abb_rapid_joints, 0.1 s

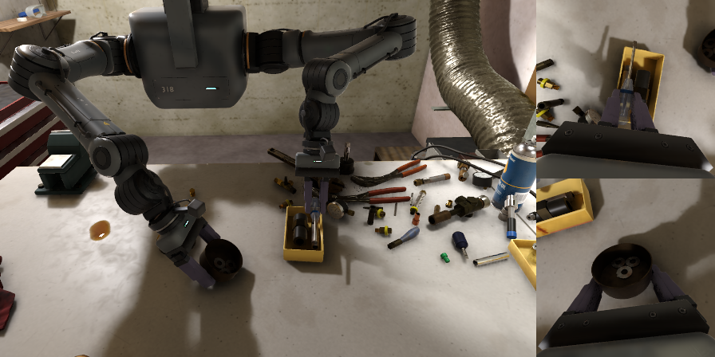R joints 101 4 -122 70 -25 24 -88, 601 119 21, 10 58 -81, 99 -17 0, 82. L joints 122 70 -122 124 -66 -11 -43, 478 338 68, 41 -3 -91, -8 -100 0, 22. Torso joints 684. Base. Camera 1095 251 555, -83 -2 -55, -1 100 -2
T_ROB_R: MoveAbsJ [100.5,4.2,-121.7,69.6,-25.4,24.1,-88.0], vmax, fine, tool0;
T_ROB_R: g_MoveTo 81.5;
T_ROB_L: MoveAbsJ [121.6,69.9,-122.3,124.3,-65.7,-10.8,-43.3], vmax, fine, tool0;
T_ROB_L: g_MoveTo 22.2;
Set_torso [683.9];
Set_base [0.0,0.0,0.0];

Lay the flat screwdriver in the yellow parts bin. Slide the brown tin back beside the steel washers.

T_ROB_R: MoveAbsJ [103.1,-2.4,-124.6,64.5,-32.1,28.3,-86.7], vmax, fine, tool0;
T_ROB_R: g_MoveTo 79.0;
T_ROB_L: MoveAbsJ [120.4,69.9,-122.6,124.0,-64.5,-11.8,-43.9], vmax, fine, tool0;
T_ROB_L: g_MoveTo 19.6;
